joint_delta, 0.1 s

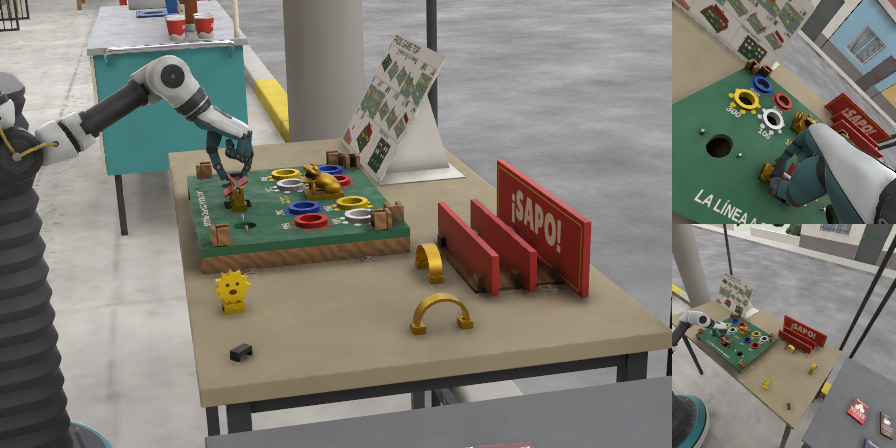R joints 10 7 106 -3 -80 15, 487 -288 99, 0 -1 -100, 97 -24 0, 13, tips 15 28 124, 15 66 125, 7 45 63, -10 43 56, -22 42 51. Torso joints 424. Base. Camera -97 -2069 600, 39 87 -31, 91 -42 -4

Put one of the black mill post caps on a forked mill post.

R494499494500509501487t502517495i503484495m500499501r500500500l501499500 B500500500
